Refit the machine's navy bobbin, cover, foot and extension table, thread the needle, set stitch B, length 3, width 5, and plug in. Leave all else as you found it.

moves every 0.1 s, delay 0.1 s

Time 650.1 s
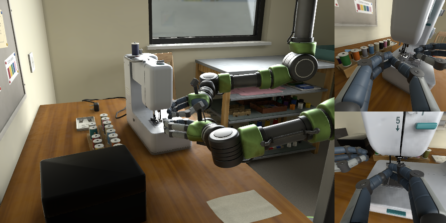C520 R503585466417525450447493584000t500495644i512505646m488505646e624551506 L499583441421508561561500579000t500505645i512496647m488496647e613549396

R501500503501494492500t500489501i500509501m500509501
R501501504501494492500t500495500i500505500m500505500
R501501504501494492500t500495500i500505500m500506500
R500501504501494492500
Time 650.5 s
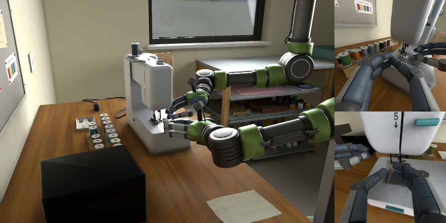C520 R503585467422532446442496581012t500485645i512514647m488513647e621551506 L499584441421508561561500579000t500505645i512496647m488496647e613549396

R498501503502495493500
R495500501503496494500m500501500
R493500500503496495500
R492501499503496496500
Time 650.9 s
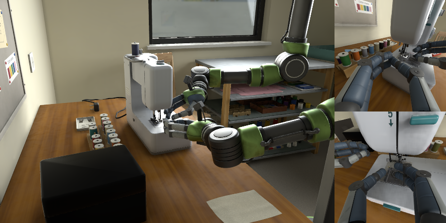C520 R502586468429539442437500577018t500482645i512517647m488517647e616551506 L499584441421508561561500579000t500505645i512496647m488496647e613549396

R493500498
R494500497
R496500497
R496500496
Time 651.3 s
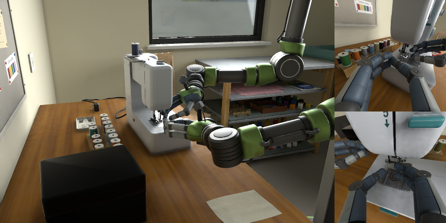C520 R500586467432542440434500575018t500482645i512517647m488517647e612551506 L499584441421508561561500579000t500505645i512496647m488496647e613549396

R498500495
R500499494
R502499493
R503499493
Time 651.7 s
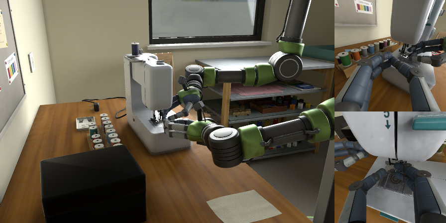C520 R499586466432542441434500576018t500482645i512517647m488517647e611551506 L499584441421508561561500579000t500505645i512496647m488496647e613549396

R503499494
R503499495
R502499496
hold
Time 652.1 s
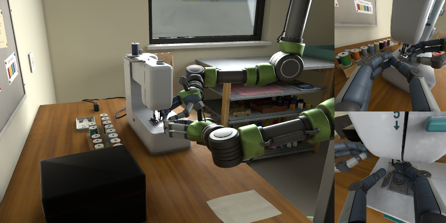C520 R499586464432542441434500576018t500482645i512517647m488517647e611551506 L499584441421508561561500579000t500505645i512496647m488496647e613549396

hold
hold
R501500500
hold
hold
hold
R501499500
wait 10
R503500501496500505500t500502501i500498500m500498500
